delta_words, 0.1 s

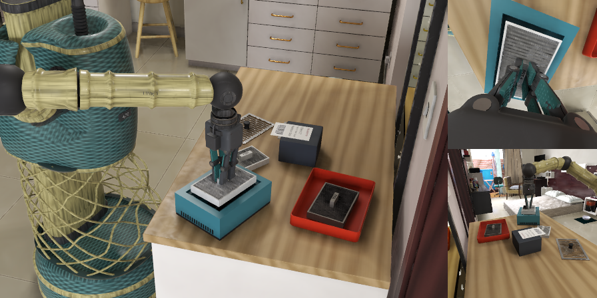R 6 828 1148, 1 100 -3, 75 -2 -66, 11. Camera 943, 0 55 84, 100 -1 0

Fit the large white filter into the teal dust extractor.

R down 5 away 1 tipnear 1 close 11
